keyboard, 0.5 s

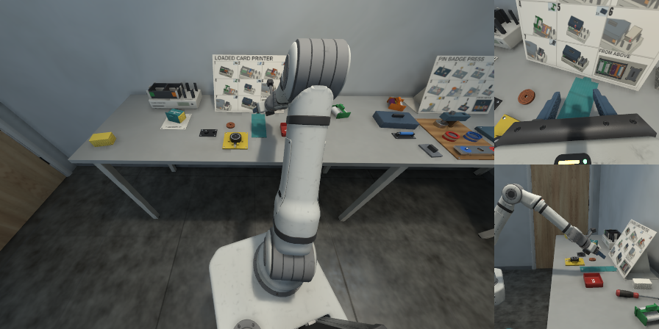R 72 472 779, -29 64 71, 92 -1 39, 62. Base. Camera 567, 0 76 65, 100 0 0

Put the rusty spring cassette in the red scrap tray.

> a127 f31 s20 i2 q12
